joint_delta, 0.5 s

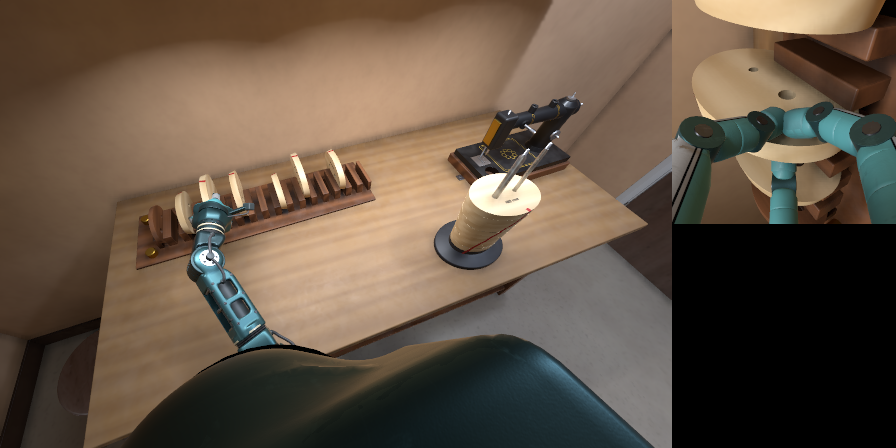R joints -3 16 93 -64 -36 -98, 684 -49 103, 82 -14 -56, -40 57 -72, 9, tips 0 -6 151, 6 3 147, -22 13 153. Torso joints 610. Base. Head -36 54. Camera 91 -43 695, 48 -35 -81, -59 -81 0

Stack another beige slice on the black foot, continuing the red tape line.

R451379752469449477508t500524483i478487482m537479474 B500500500
